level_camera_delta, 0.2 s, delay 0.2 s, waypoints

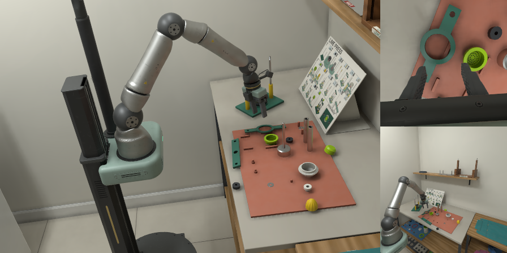R 170 975 1570, 16 99 -7, 52 -14 -84, 54. Base. Camera 1086, -7 54 84, 99 13 0

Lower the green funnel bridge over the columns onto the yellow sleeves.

R518565514500500500548 B500500500
